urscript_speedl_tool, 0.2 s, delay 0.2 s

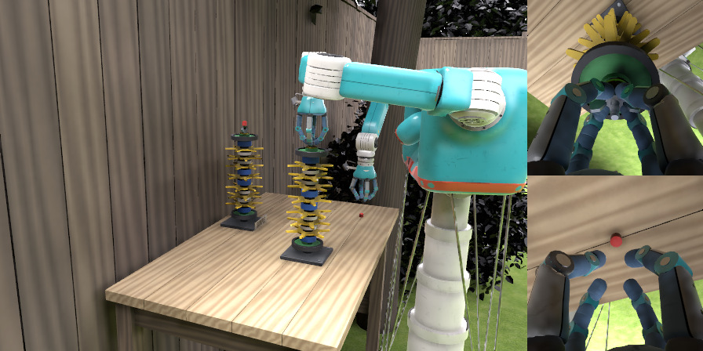R 390 461 1664, 0 100 0, 100 0 3, 29, tips 0 -21 123, 21 0 123, 0 21 123, -21 0 123. L 140 189 1286, 0 100 -1, 25 1 97, 11, tips 0 10 123, 10 0 122, 0 -15 124, -15 0 123. Base. Camera 543, 0 22 97, 100 -1 0

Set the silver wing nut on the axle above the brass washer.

speedl(in_tool([0.000, 0.000, 0.000, 0.00, 0.00, 0.00]), a=5) # right
rq_move(197) # right
set_thumb([0.000, 0.000, 0.000]) # right
set_index([0.000, 0.000, 0.000]) # right
set_middle([0.000, 0.000, 0.000]) # right
set_ring([0.000, 0.000, 0.000]) # right
speedl(in_tool([-0.003, 0.002, 0.000, -0.03, 0.00, 2.10]), a=5) # left
rq_move(255) # left
set_thumb([0.000, 0.000, 0.000]) # left
set_index([0.000, -0.005, 0.000]) # left
set_middle([0.000, 0.000, 0.000]) # left
set_ring([0.000, 0.000, 0.000]) # left
set_base([0.000, 0.000, 0.00])
